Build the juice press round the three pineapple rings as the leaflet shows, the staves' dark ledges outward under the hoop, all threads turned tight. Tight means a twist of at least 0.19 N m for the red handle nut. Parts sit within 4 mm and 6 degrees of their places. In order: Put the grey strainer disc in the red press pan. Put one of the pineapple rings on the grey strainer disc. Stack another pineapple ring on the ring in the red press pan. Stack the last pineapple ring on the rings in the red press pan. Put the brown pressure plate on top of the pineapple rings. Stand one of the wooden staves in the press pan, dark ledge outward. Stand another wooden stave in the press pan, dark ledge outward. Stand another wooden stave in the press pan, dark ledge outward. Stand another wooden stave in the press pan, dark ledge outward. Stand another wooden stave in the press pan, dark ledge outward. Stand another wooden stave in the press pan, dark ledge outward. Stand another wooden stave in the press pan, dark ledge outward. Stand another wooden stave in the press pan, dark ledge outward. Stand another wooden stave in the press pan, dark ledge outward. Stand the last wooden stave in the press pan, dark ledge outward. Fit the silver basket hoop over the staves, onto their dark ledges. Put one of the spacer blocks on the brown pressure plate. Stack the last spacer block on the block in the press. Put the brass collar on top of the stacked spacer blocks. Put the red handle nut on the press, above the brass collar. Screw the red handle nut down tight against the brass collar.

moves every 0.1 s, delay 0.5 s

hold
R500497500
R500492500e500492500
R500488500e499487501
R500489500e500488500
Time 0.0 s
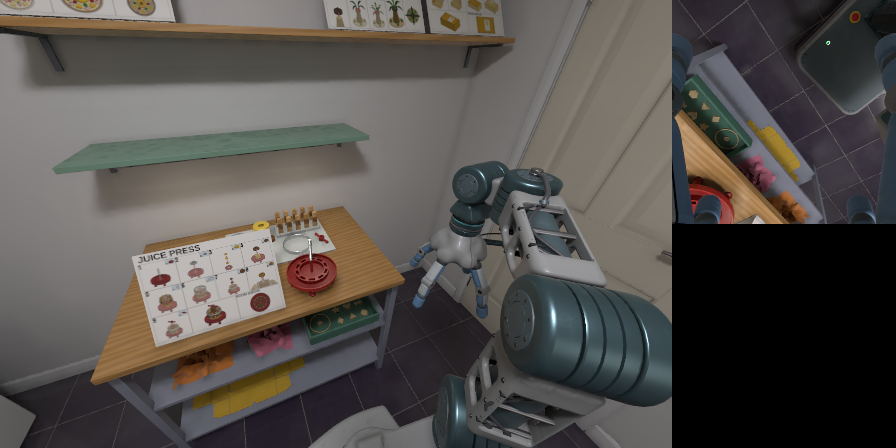C534 R564612353500600500418500443161t500407658i593500658m500593658r407500658e556555285

hold
R500500500
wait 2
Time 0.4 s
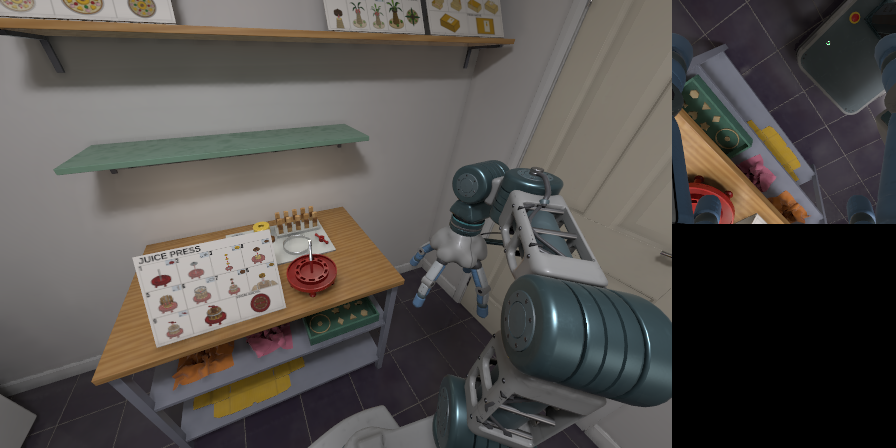C534 R564612353500600500418500443161t500407658i593500658m500593658r407500658e556555285

hold
B502500497
B509500487
B520499471
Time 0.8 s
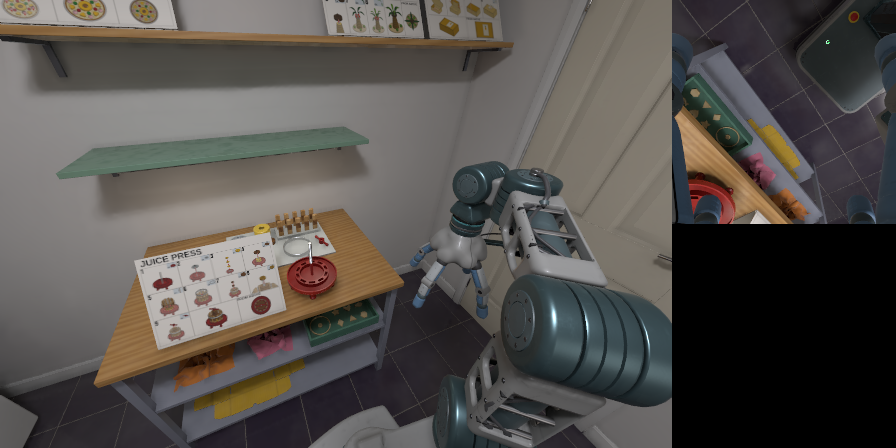C534 R564612353500600500418500443161t500407658i593500658m500593658r407500658e556555285

R499500501 B531499456
B540498445
B546497437
B548497433
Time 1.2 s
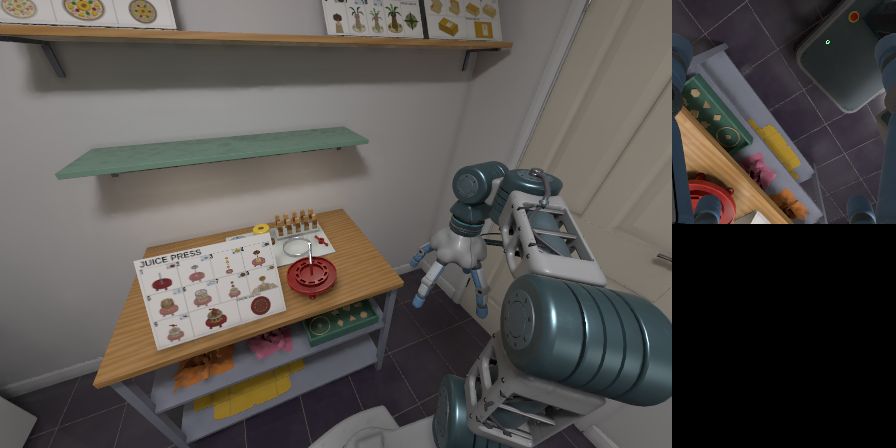C533 R564612353500600500418500443161t500407658i593500658m500593658r407500658e556555286

R501500500 B547497437
B542498442
R501500500 B535498452
B525499466
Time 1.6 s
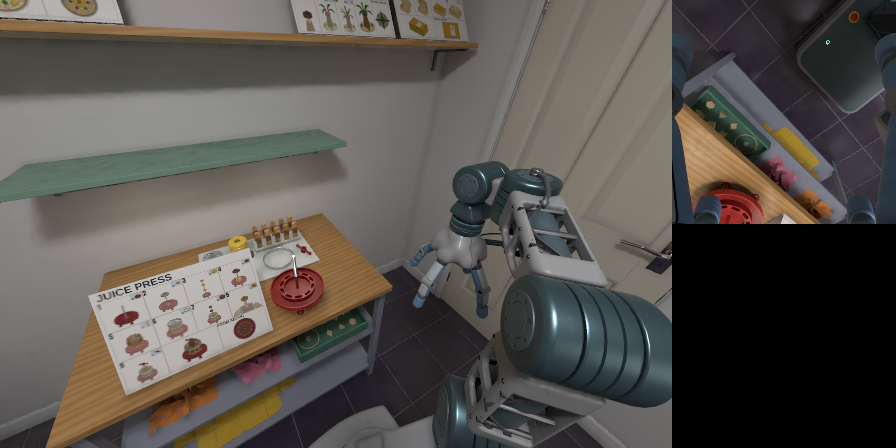C534 R564612353500600500418500443161t500407658i593500658m500593658r407500658e557555284

R500500500 B514499483
B508500499
B515500511
B529500522
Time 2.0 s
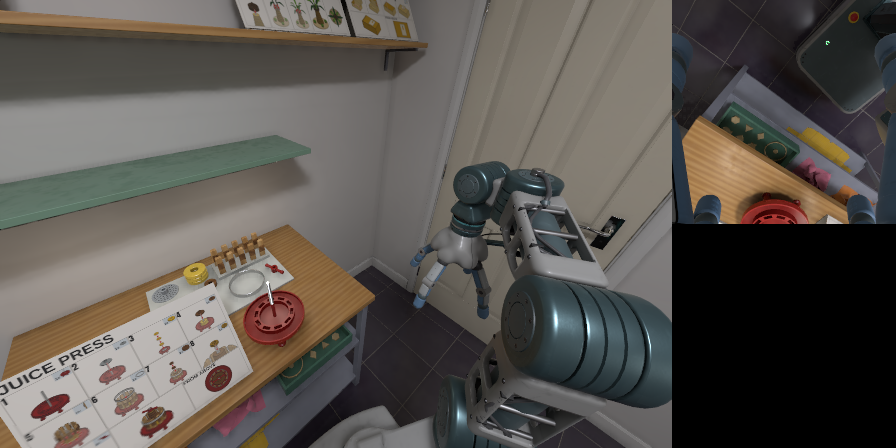C534 R564612352500600500418500443161t500407658i593500658m500593658r407500658e557555285

R496500504 B542501531
R497500502 B550502538
B553502539
B552502536
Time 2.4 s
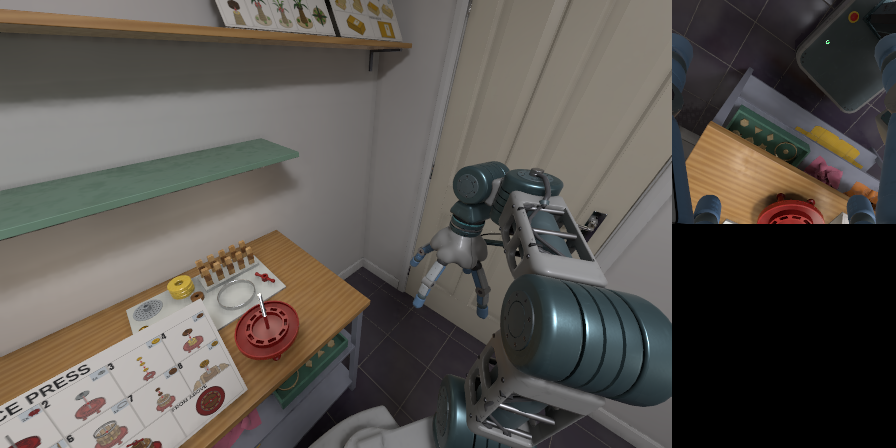C533 R564612353500600500418500443161t500407658i593500658m500593658r407500658e556555285

R500500500 B546501532
B536501524
B522500514
hold
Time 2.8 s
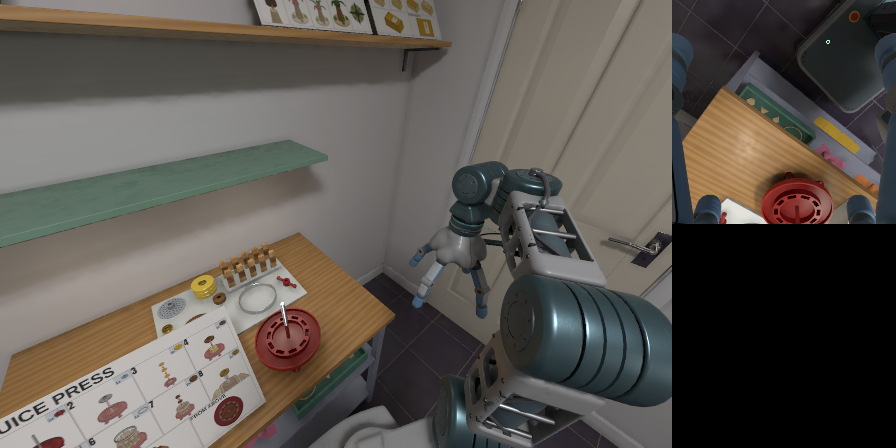C534 R564612353500600500418500443161t500407658i593500658m500593658r407500658e558555282

hold
hold
hold
hold
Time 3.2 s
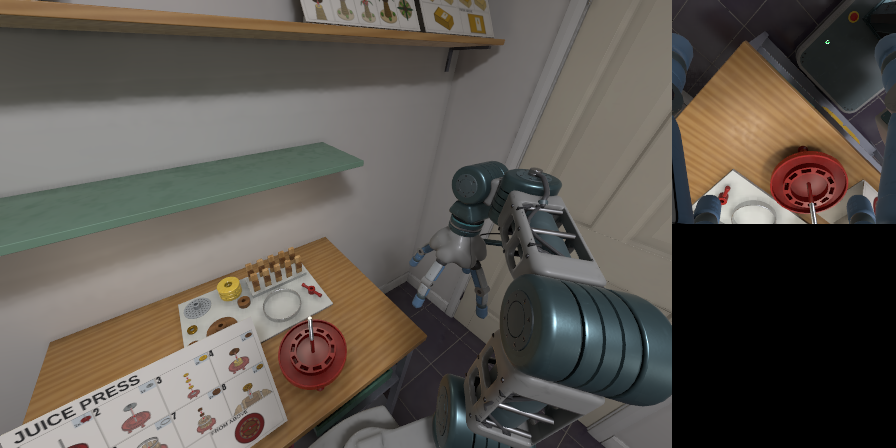C534 R564612352500600500418500443161t500407658i593500658m500593658r407500658e557555285

R501500499
hold
hold
hold
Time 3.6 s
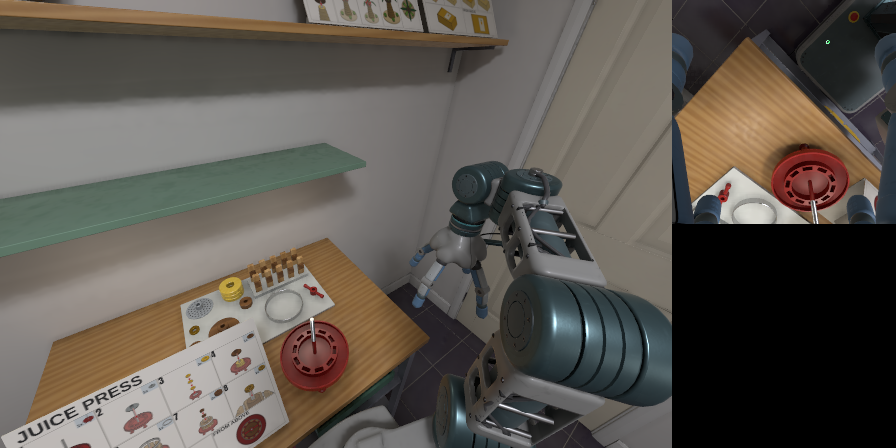C534 R564612353500600500418500443161t500407658i593500658m500593658r407500658e556555285

R499500501500501500500
R498501502500503500500
R496502505500507501500
R493504508501511502500
R490505511501515502500
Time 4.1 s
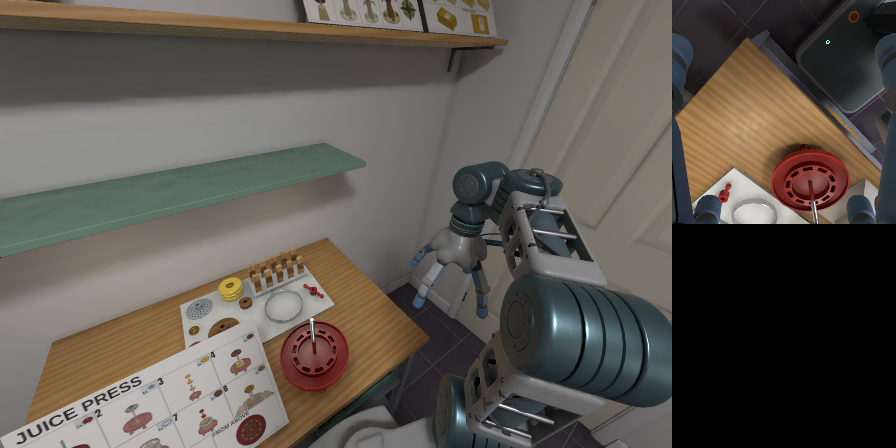C534 R564612352500600500418500443161t500407658i593500658m500593658r407500658e556555285

R488506514501520503500e494500510
R485508517501523503500e492500513
R482509520500527503500e493500513
R481509520500530504500e493500513
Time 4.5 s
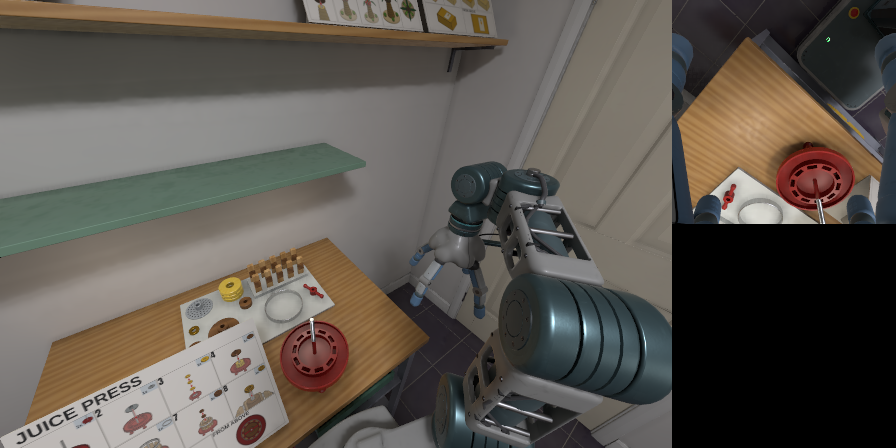C534 R563612354499600500413499450161t500407658i593500658m500593658r407500658e556555286

R479510522500533504500e491500514
R476512523500536505500e488501514
R474513524500539505500e487500514
R473513523499542505500e486500514
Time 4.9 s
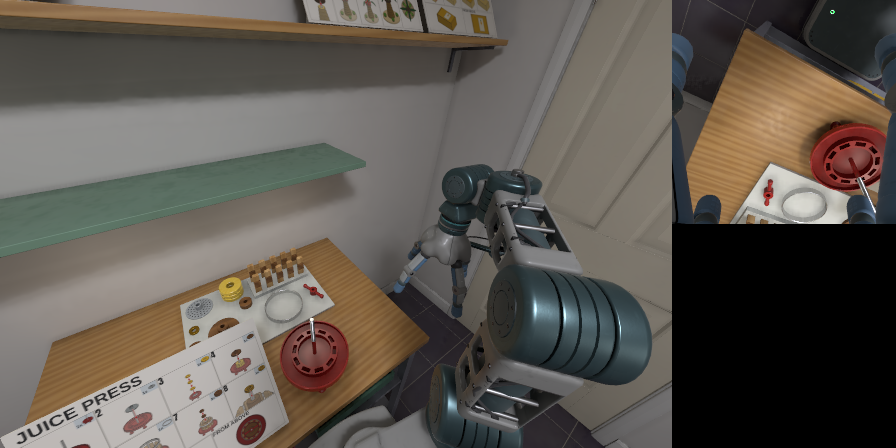C534 R558615359495600502404496474161t500407658i593500658m500593658r407500658e554555290

R472514523498543505500e484500514
R471515522498544506500e482501513
R470515521498545506500e481500512
R470515519498546505500e480500510
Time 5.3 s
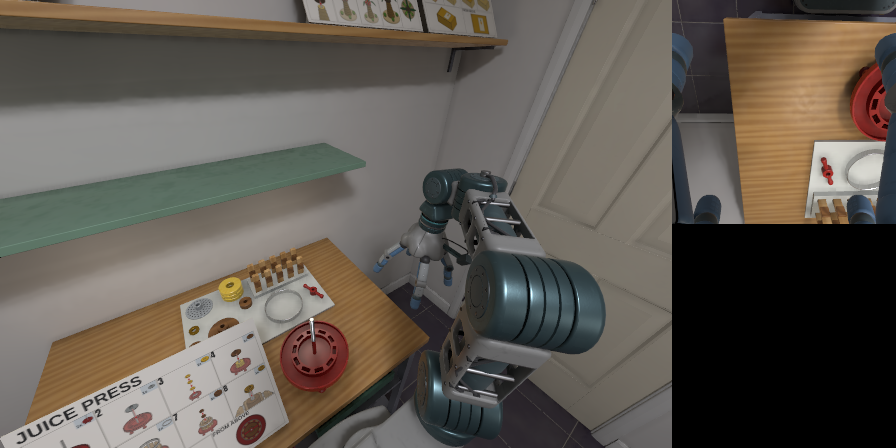C534 R547621370490599505405489531161t500407658i593500658m500593658r407500658e549555298

R471515517498545505500e479500509
R471515515498545506500e478501507
R472515512498544506500e478501506
R474515510498543505500e478501504
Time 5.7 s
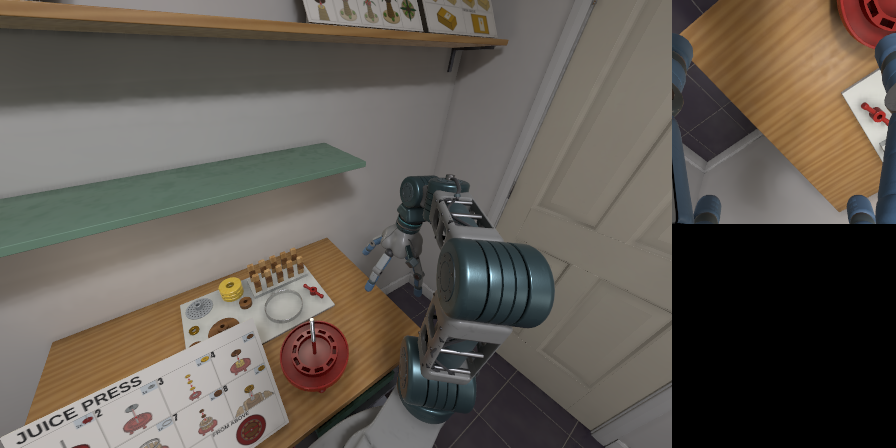C534 R536626379487599509438485577161t500407658i593500658m500593658r407500658e543556303

R476514508499542505500e478500502
R477513506500539505500e479500500
R479512504500537505500e480500499
R481511502500534505500e481501499
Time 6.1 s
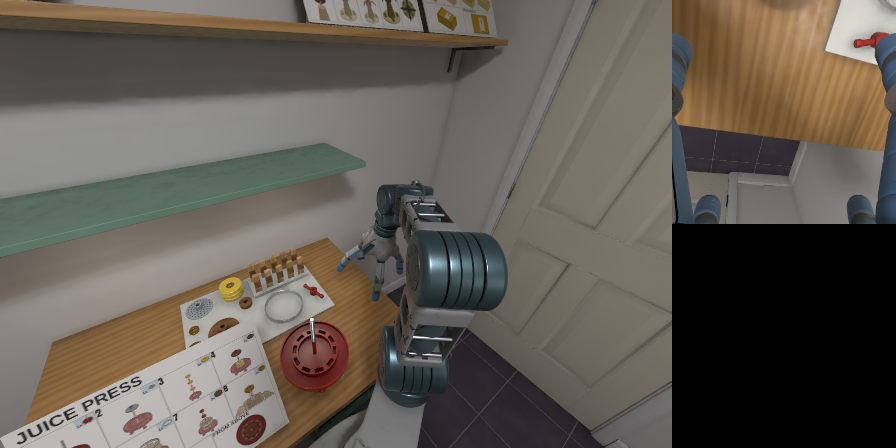C534 R521634387487598514511487599161t500407658i593500658m500593658r407500658e531556308

R484510501500531504500e483501498
R486509499500528504500e485500498
R488508499501524503500e487500497
R490507499501520503500e489500497
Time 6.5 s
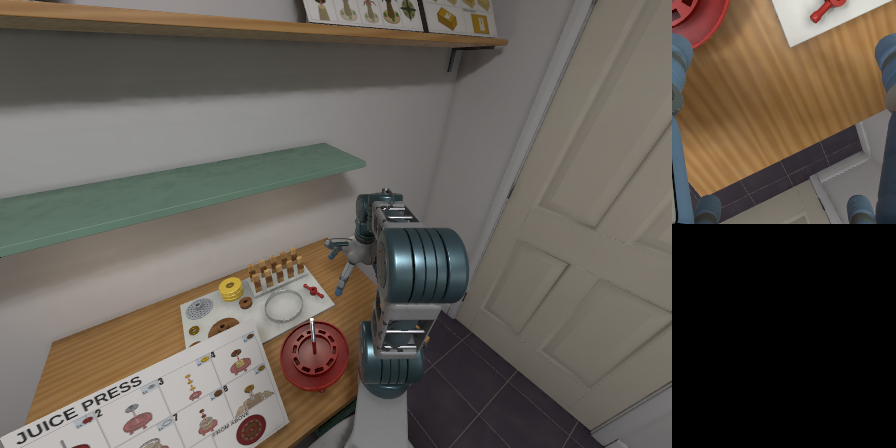C534 R511640390490598519567492574161t500407658i593500658m500593658r407500658e522556309

R492506498501517502500
R494504499501513502500
R496502498500509501500
R498501499500505501500
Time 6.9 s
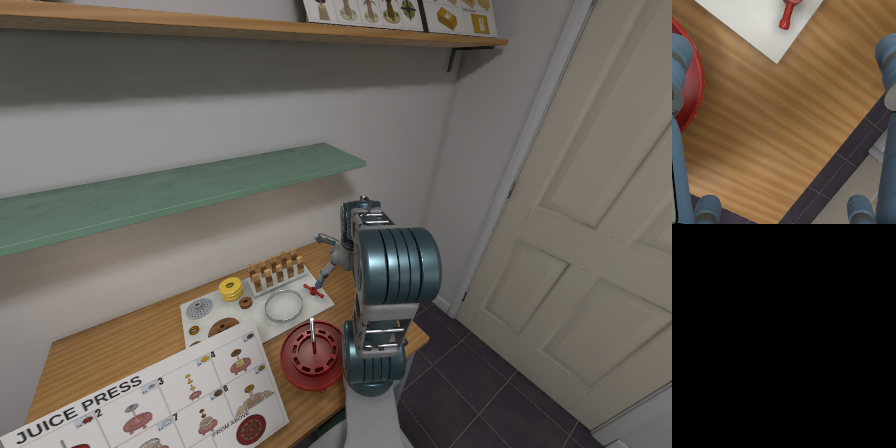C534 R504644390493597523593498536161t500407658i593500658m500593658r407500658e516556308

hold
hold
hold
R490502501501499501500t500512500i488500500m500488500r512500500
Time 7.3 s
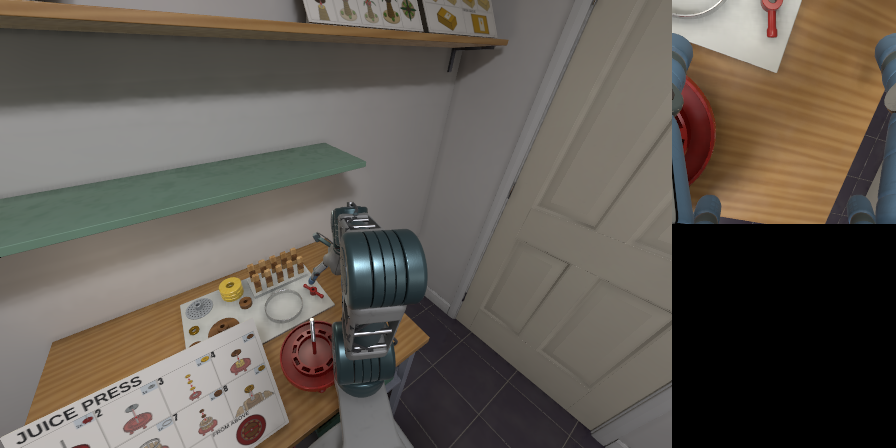C534 R501647390496597525599501513161t500407658i593500658m500593658r407500658e513556307

R479504501501498502500
R464507501501498504500t500511499i489500499m500489499r511500499
R453510502501498506500t500510499i490500499m500490499r510500499
R443512502501497507500t500512500i489500500m500489500r511500500
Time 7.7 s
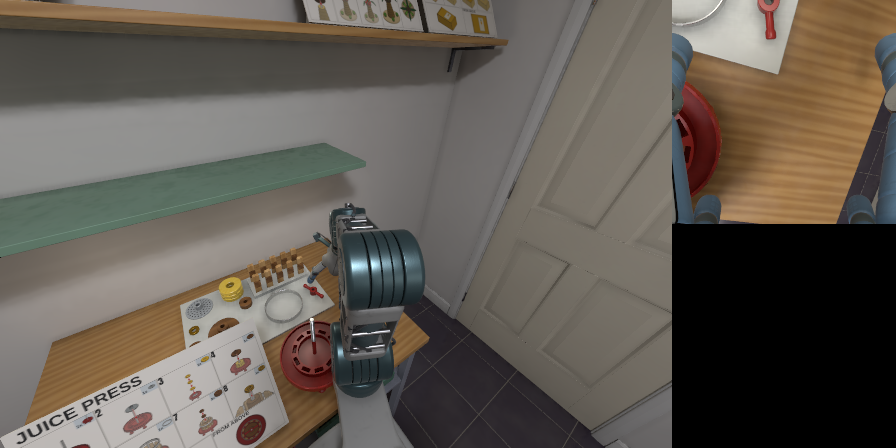C534 R501647390496597525599501510161t500407658i593500658m500593658r407500658e512556307

R437513502502496508500t500512500i488500500m500488500r512500500
R436513503502496508500t500513500i488500500m500488500r512500500
R436513503502496508500t500512500i488500500m500488500r512500500
R435514503503497508500t500512500i488500500m500488500r512500500
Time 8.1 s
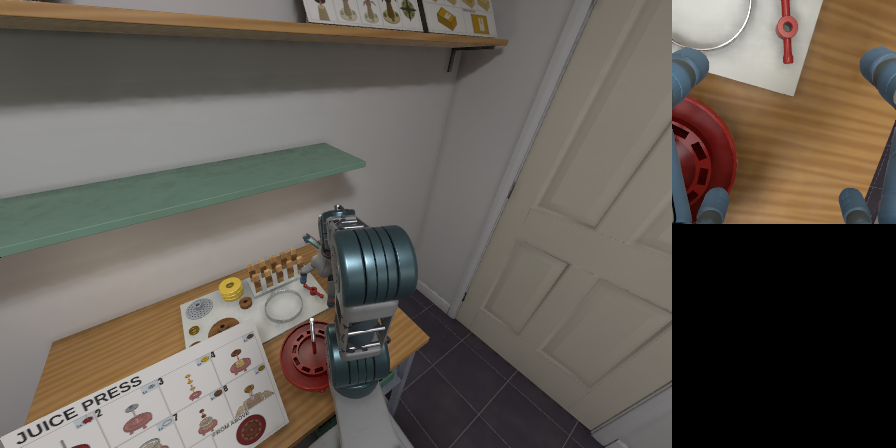C534 R486650390490596527599507513138t500422657i579500657m500579657r421500657e509556310

R435514502503497509500t500512500i488500500m500488500r512500500
R435513502503496509500t500512500i488500500m500488500r512500500
R436513503503496508500t500512500i488500500m500488500r512500500
R436514504503497508500t500507500i488500500m500488500r512500500
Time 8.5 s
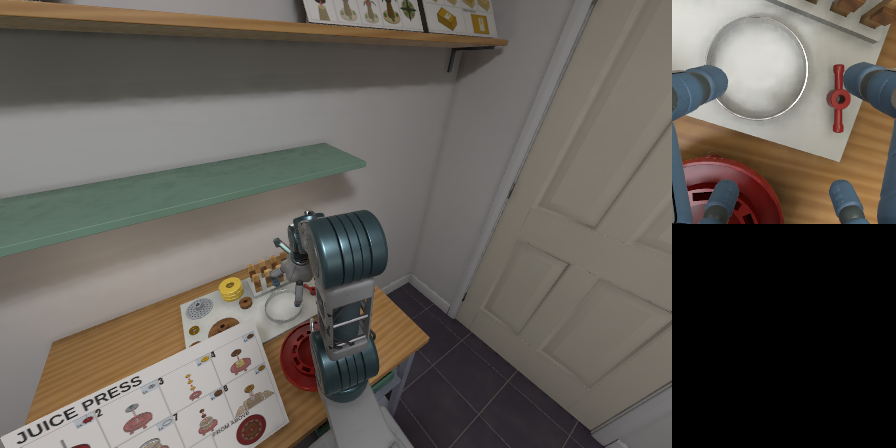C534 R459655391478594527597517519107t500439657i565500658m500565658r435500658e499555318

R435514503504497509500t500505500i490500500m500490500r510500500
R435513503504496509500t500504500i495500500m500495500r505500500
R436513503503496509500t500503499i496500499m500496499r504500499
R436514504503497508500t500511497i485500495m500485495r515500495
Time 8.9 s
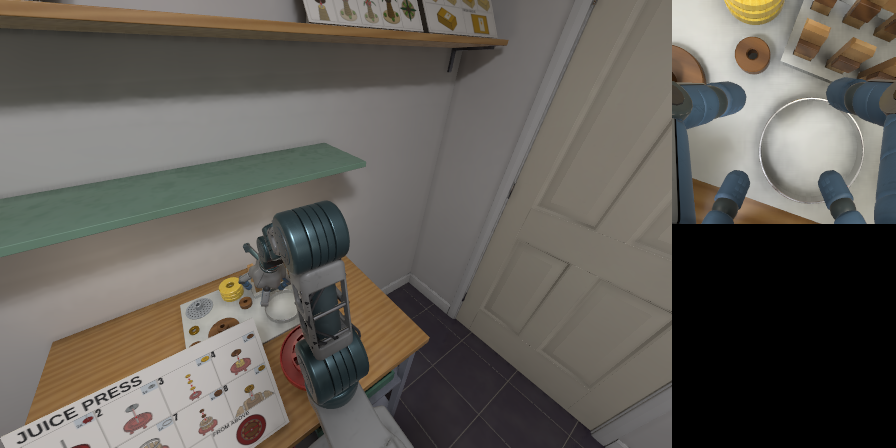C534 R431661392466590529593527524078t500454657i550500658m500550658r450500658e485558327

R436514505504497508500t500500501i498500500m500498500r501500500
R440513505504497508500t500497501i502500501m500502501r498500501
R448512505504497508500
R461509504503498506500
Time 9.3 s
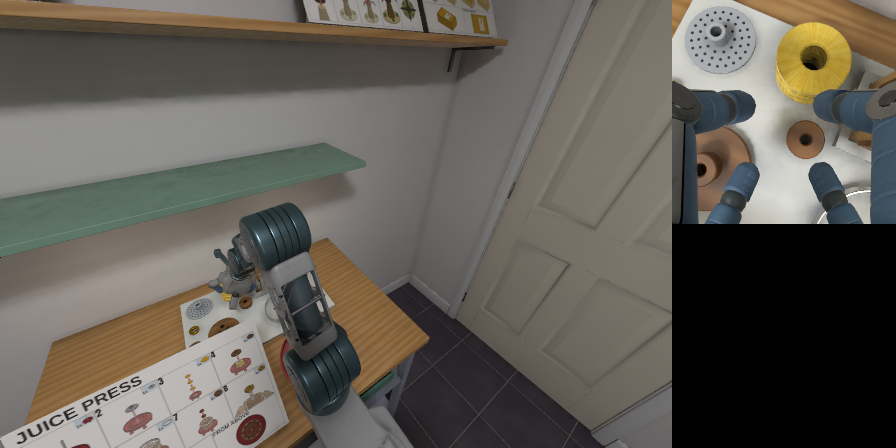C534 R402667393454584530588537529063t500460657i542500658m500542658r459500658e469565334

R474506502502499504500
R487502502
hold
hold
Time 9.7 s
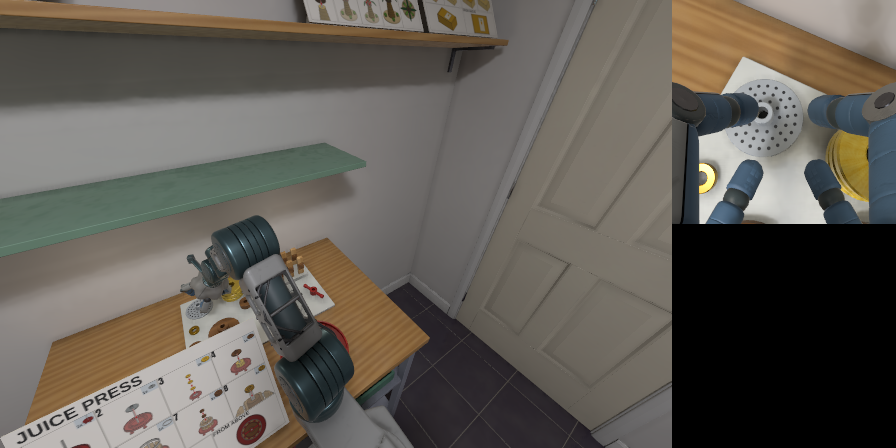C534 R377673394444577531582545535060t500460657i539500657m500539657r461500657e454576339

hold
R500500500
hold
R499503501
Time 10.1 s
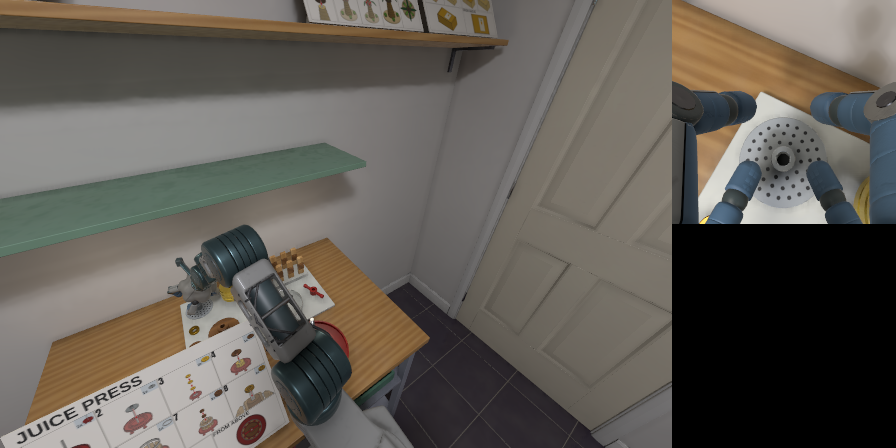C534 R369675395442575532580547536061t500460657i539500657m500539657r461500657e450579339

R496509501
R495514501
R496517501
R498516501
R499515500
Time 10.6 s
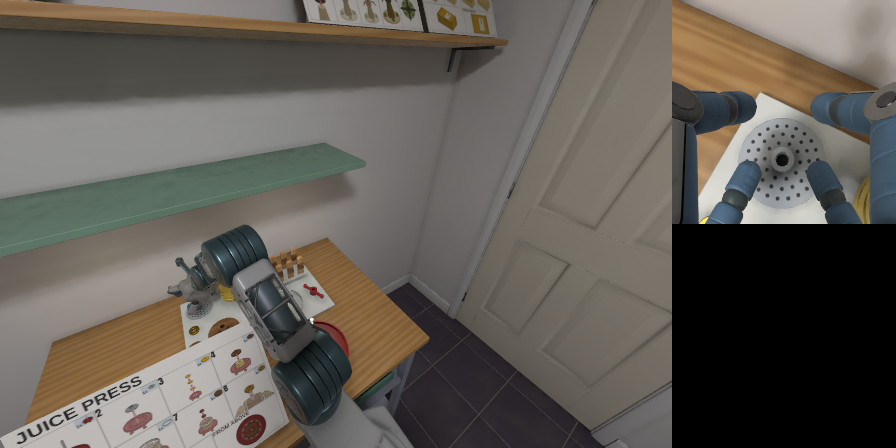C534 R369675395442574532580547536061t500460657i539500657m500539657r461500657e450580340

R500511499t500512500i489500500m500489500r511500500
R500505500r512500500
R501501500t500512500i488500500m500488500r512500500
Rt500502499i496500499m500496499r504500499
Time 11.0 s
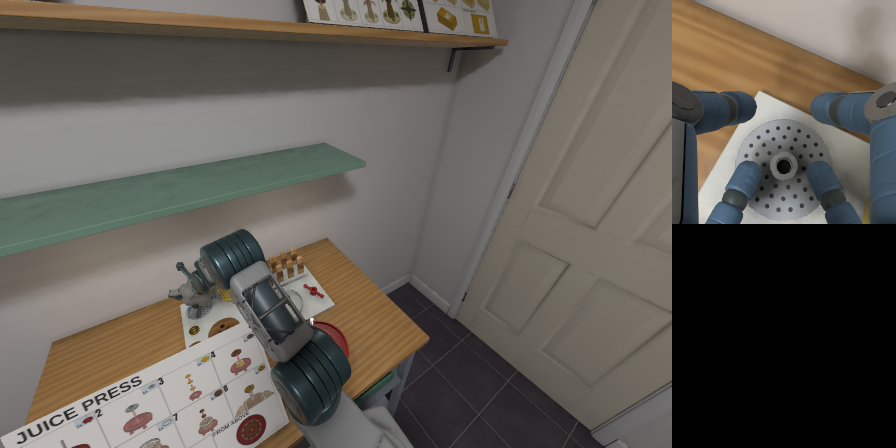C534 R367681395442574532580547536061t500460657i539500657m500539657r461500657e447583341

Rt500507497i489500496m500489496r511500496
Rt500511495i482500492m500482492r518500492
Rt500513495i480500491m500479490r521500490
Ri487500493
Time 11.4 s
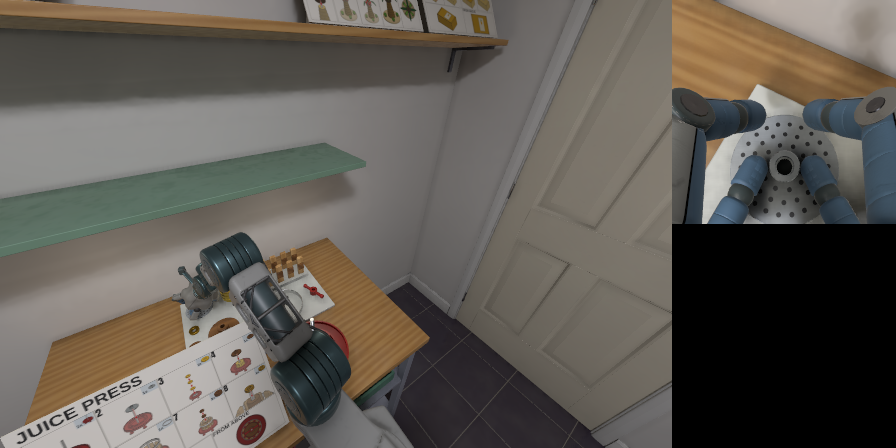C534 R367685395442574532580547536039t500471657i529500657m500529657r471500657e446586342

Ri495500497
R500500500t500501500i499500500
R500496500t500499500i500500501r518500491
R500488500i501500501m500482492
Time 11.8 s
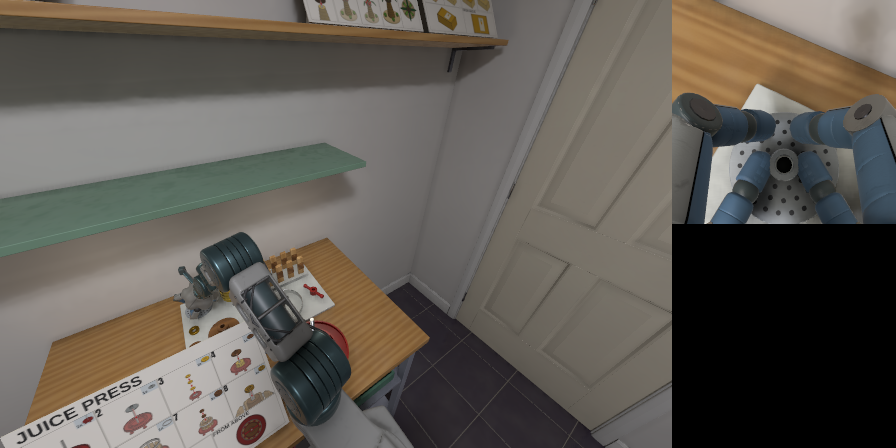C534 R367685395442574532580547536024t500483653i513500651m500525656r475500656e446586342

R505483498500499500500t500499500m500483492r516500492
R513482495r517500492
R523481493500498500500t500501500i499500499m500481491r518500491
R535478489500497499500r519500491
R545475486499496499500
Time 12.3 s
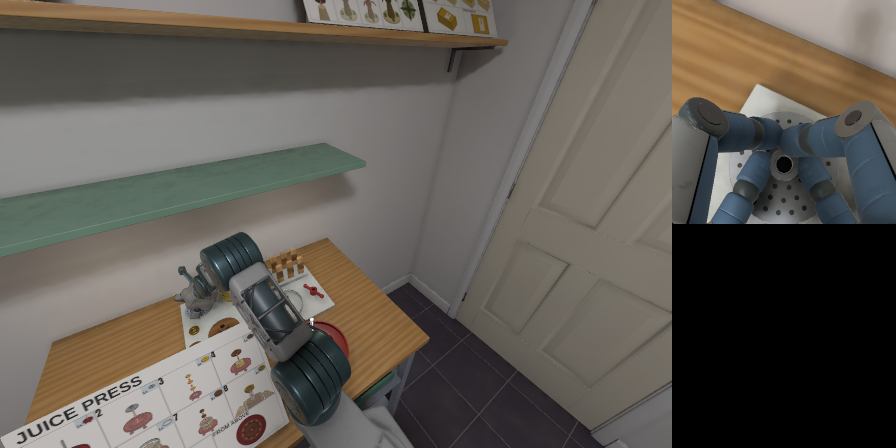C534 R367684395441574532580547536021t500485652i509500649m500525656r475500656e447585342

R552473483499494499500
R556473482499494499500m500482491r518500491
R557473481498494499500i501500501m500482492r517500492
R557473480498494499500t500499500m500483492e555478481
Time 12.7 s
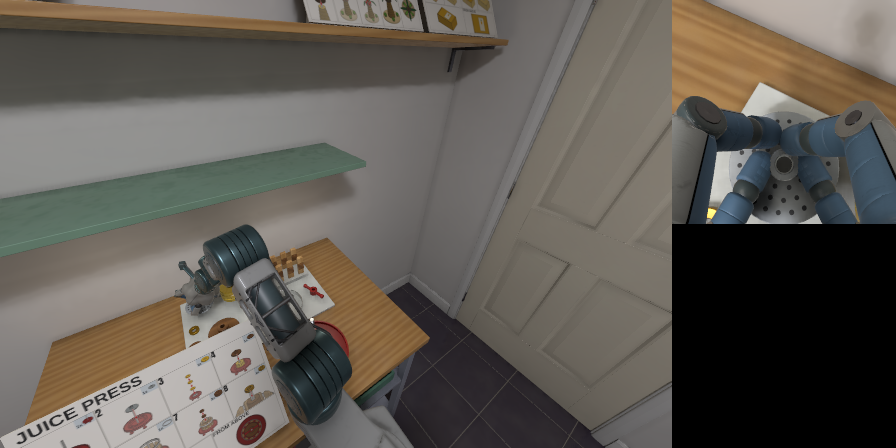C534 R373677393441574531579547538022t500484652i509500649m500525656r475500656e452578340

R558473481499494499500r516500492
R559474481499494499500i501500500
R557474480498494499500t500501500i500500499m500482492r518500492
R557475480498494499500t500502499i498500499m500481491r519500491
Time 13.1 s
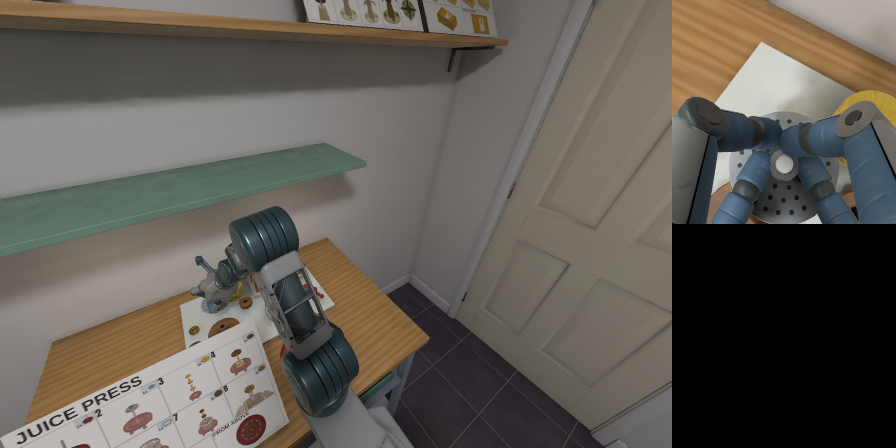C534 R397664386439575526577547544021t500485652i509500649m500525656r476500656e475562333

R558475480498494500500
R558475480499494500500
R558475480499494499500
R558476479498494499500e539506470
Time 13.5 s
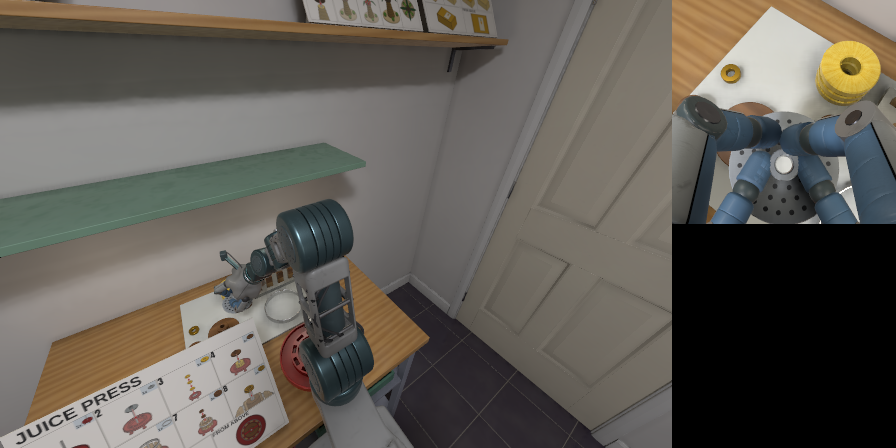C534 R422652377438576521573546550022t500484652i510500649m500525656r475500656e499556321

R558478479498494500500r518500491e539505475
R560483477499494500500i500500499e537504477
R560488475500493501500i501500500e535502479
R558493474500494501500i501500500e534500482
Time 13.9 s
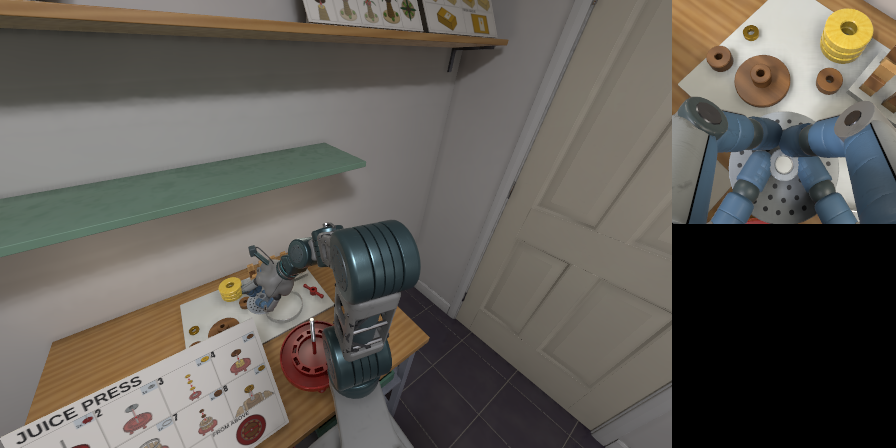C534 R447641369436576515569547555021t500485651i508500649m500525656r476500656e517557304

R554498476501494501500i499500500r519500491e531497485
R543500480501495501500e524496489
R531501486500497500500e515496494
R518501492499498500500e508498498
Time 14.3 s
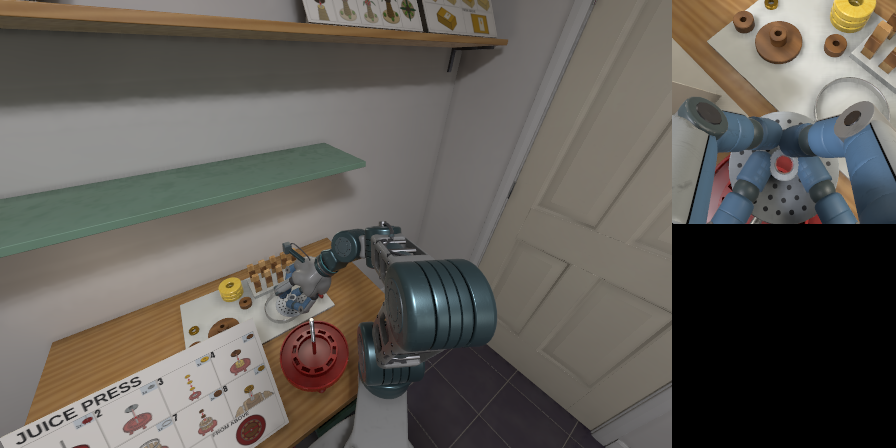C534 R472633359435576510565547560021t500485651i509500649m500525656r476500656e533559292

R508501497
hold
R500500500
hold
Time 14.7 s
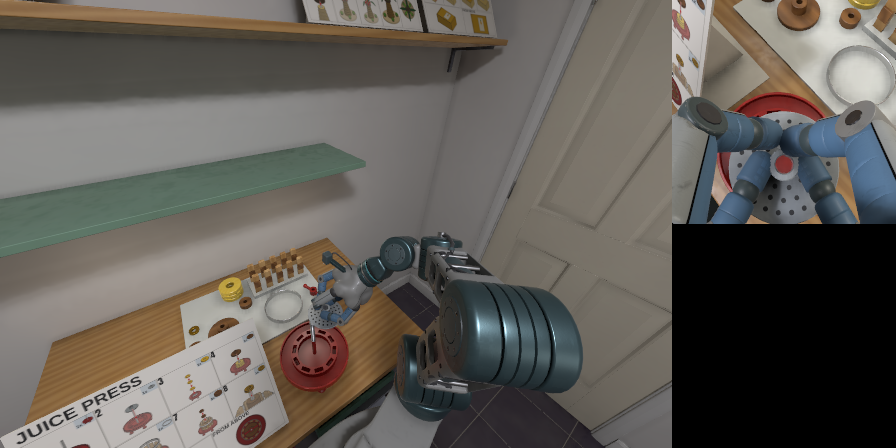C534 R493632350433574507559547565021t500485651i509500649m500525656r476500656e543558286

R495501500501500499500r518500491
R486504502501500497500e505501497
R475505503500500496500e508501500
R468503503500500498500e508500505
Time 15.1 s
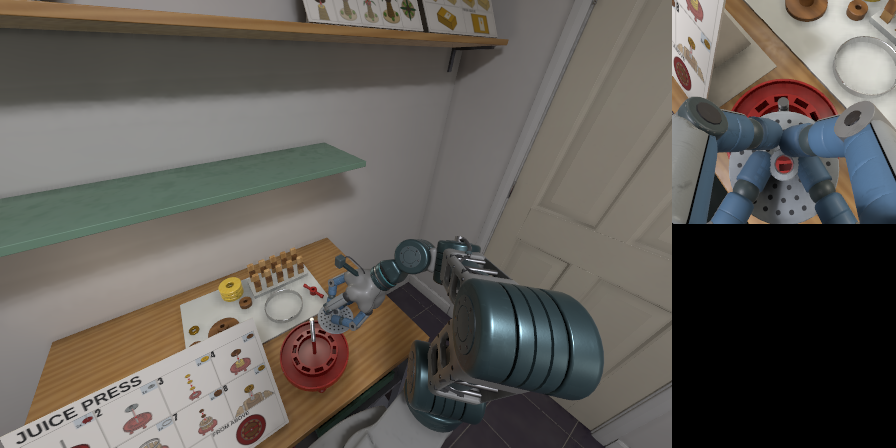C534 R496632349433574506558548566021t500485651i508500649m500525656r476500656e544558287

R469500503e507500507
R478499502e506500506
R488501500e504499505
R494505500e503498504
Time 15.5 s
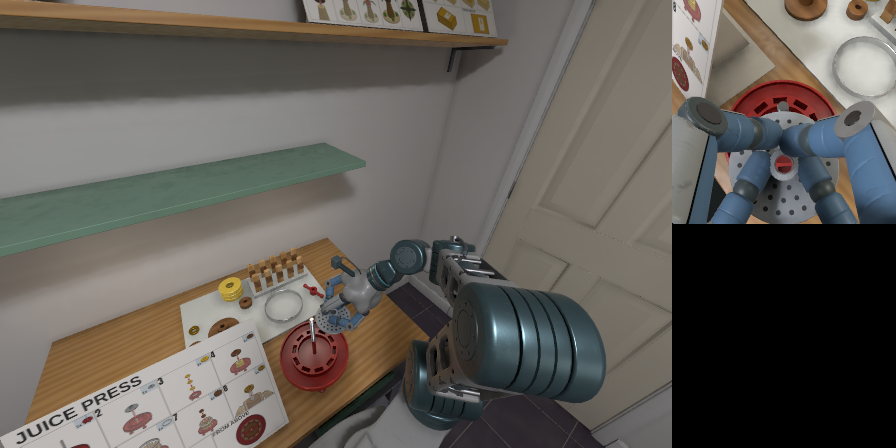C534 R492633349435576506560546566021t500485651i508500649m500525656r476500656e546558287

R498507500e503498504
R500508500e503499504
R501513500e504497508
R500522500e506495516
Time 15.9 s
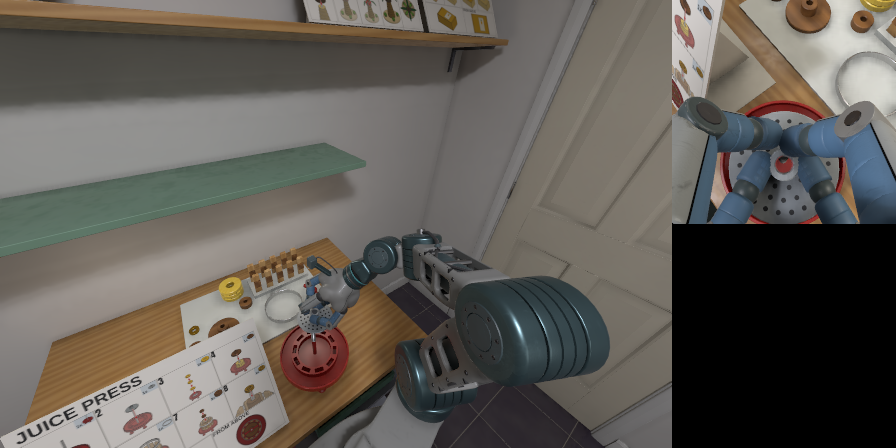C534 R481634350436577506560545566021t500485651i508500649m500525656r476500656e548558289

R500528500e505495521
R501530500e502496523
R500530500e499498524
R500529500e496501524
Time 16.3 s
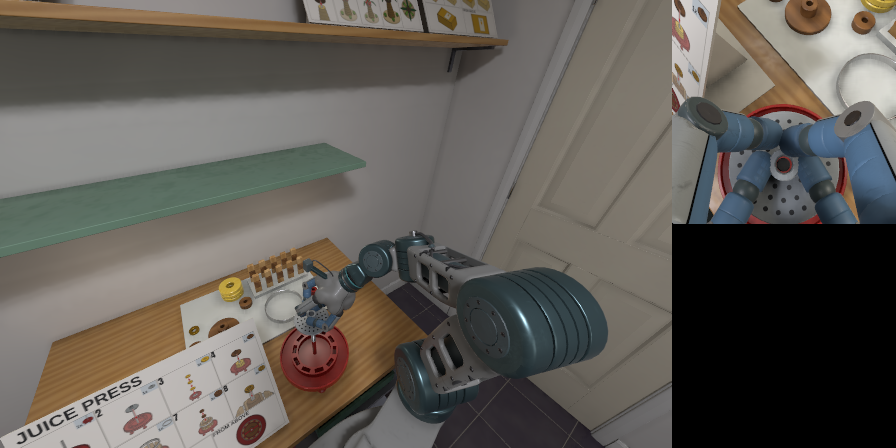C534 R480637350436577506560545566021t500485651i508500649m500525656r476500656e549557291

R501529500e494503524
R501530500e493506525
R501530500e493508524
R500530500e493511522
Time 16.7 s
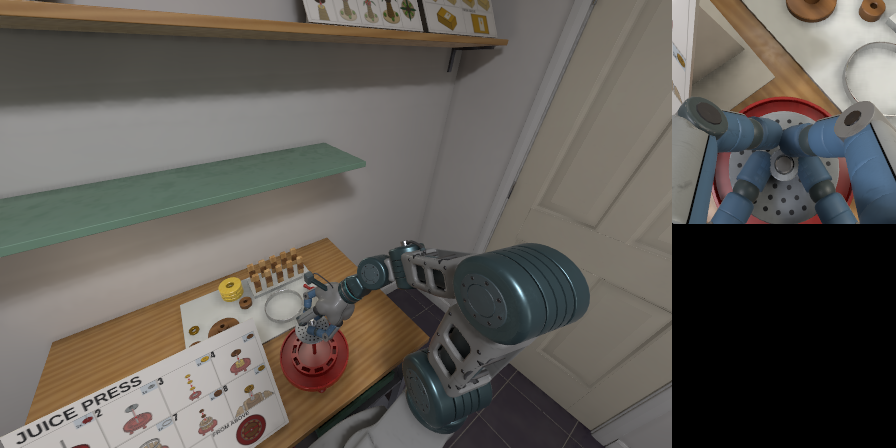C534 R480649350436577506560545566021t500485651i508500649m500525656r476500656e550555303

R500530500e493515522
R500530500e493517520
R500524500
R500513500
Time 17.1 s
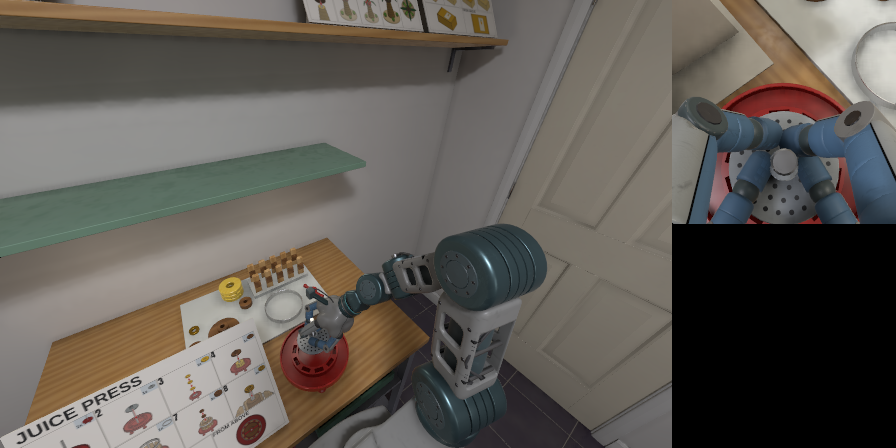C534 R480662350436577506560545566021t500485651i508500649m500525656r476500656e546558314

R500504500
hold
R500500500
hold
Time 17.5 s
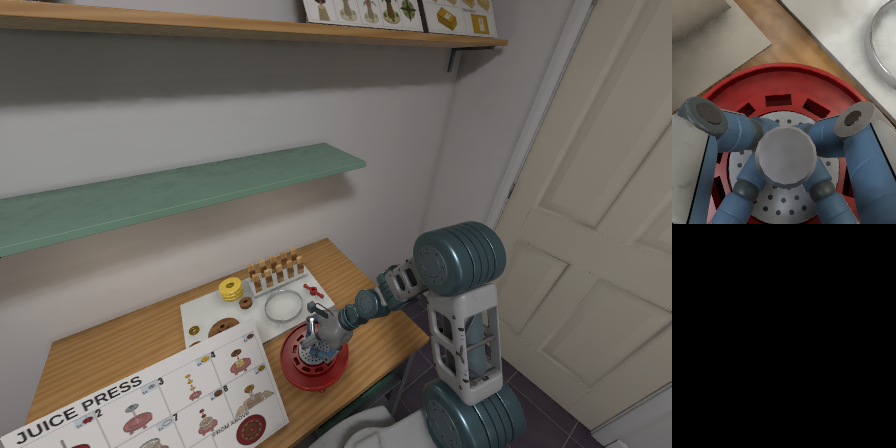C534 R480675350436577506560545566021t500485651i508500649m500525656r476500656e543564323

hold
Rt500498501i503500501m500484492r515500492
Rt500489504i514500505m500496497r503500497
Rt500479506i526500508m500510501r490500501
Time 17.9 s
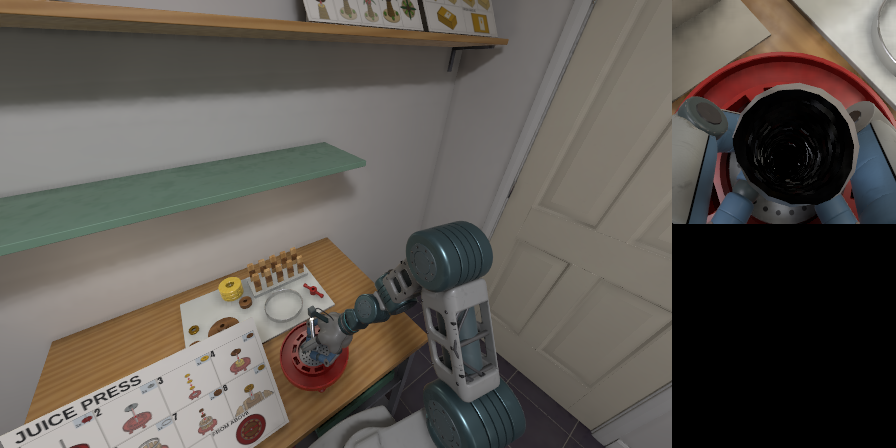C534 R480677350436576506560545566021t500485651i508500649m500525656r476500656e542565324

Rt500478505i528500507m500514502r485500502
Rt500486502m500515502r485500502
Rm500509501r491500501
Rm500507501r492500501
R501502500i501500500m500506501
R502498500m500507501r493500501
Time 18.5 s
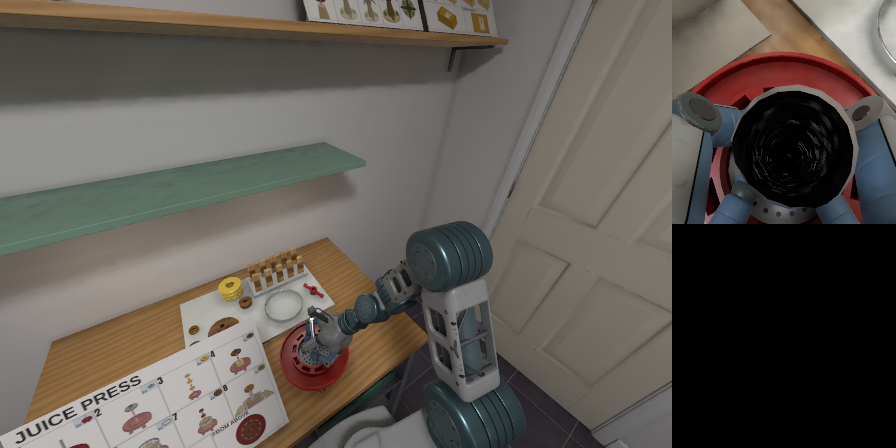C534 R480677350436576506560545566034t500474655i521500653m500527656r473500655e542565324

R502492499500499499500m500507501r492500502
R503484500502497496500t500488500i512500500m500518500r481500501
R504478500504494493500t500476500i524500500m500524500r476500500
R501476503507489490500t500467500i533500500m500530500r470500499e505492470
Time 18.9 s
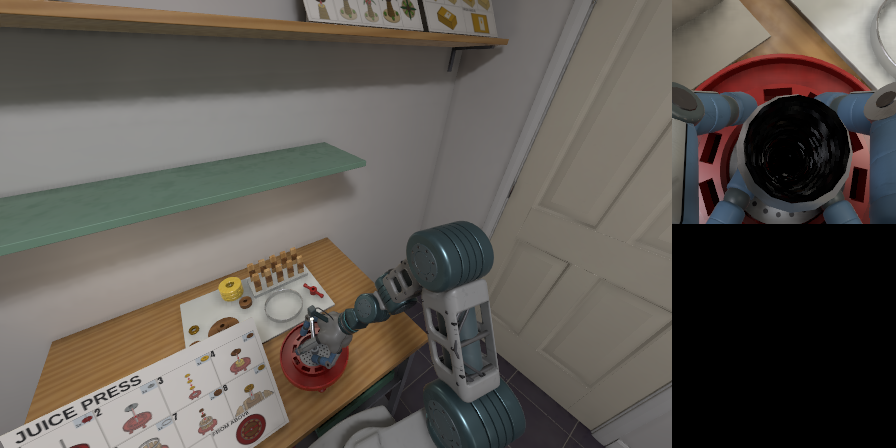C534 R480677350436576506560545566058t500460657i540500657m500537657r463500656e543564323

R494478508510483487500t500469500i532500500m500529500r472500500
R485480514512478485500m500519499r481500499
R476483522513473485500
R469487525512472486500
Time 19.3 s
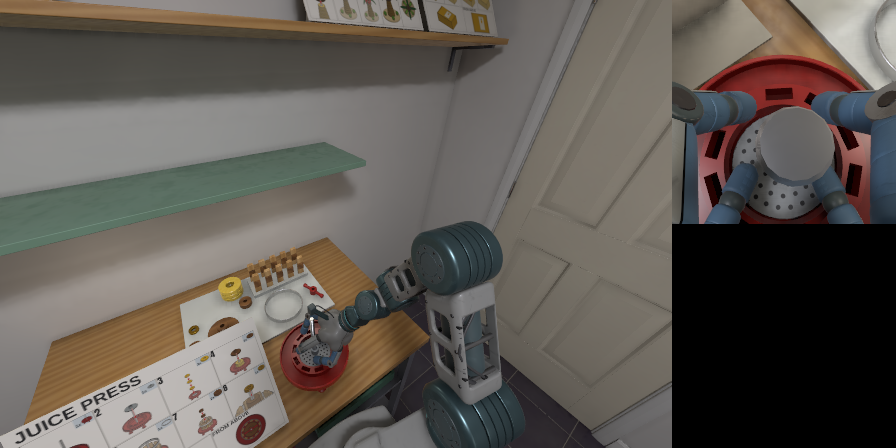C534 R481672350439579506559541569078t500453658i546500657m500550658r450500658e545560316

R463493525509475488500r499500500
R455499527507477491500
R448504528506478492500
R444506526505478492500
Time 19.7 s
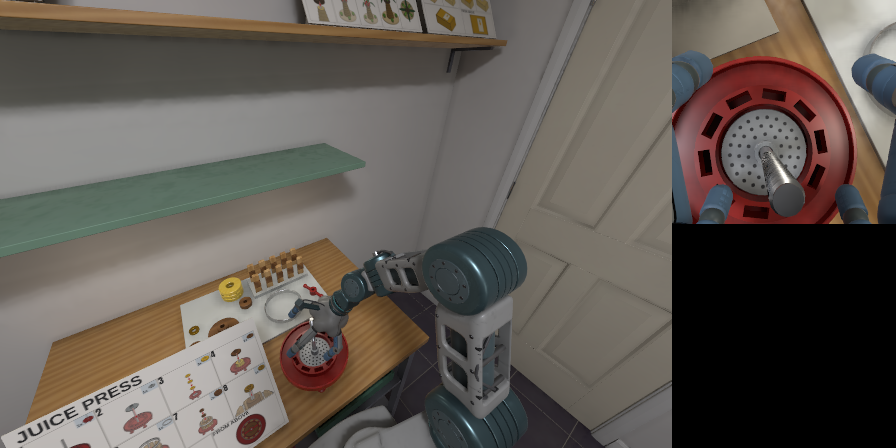C534 R477663355453588504543519588143t500418658i580500658m500580658r419500658e542559313

R442506524506478492500
R442507523506478493500e446525529
R442508523506478493500
R442509523505478493500
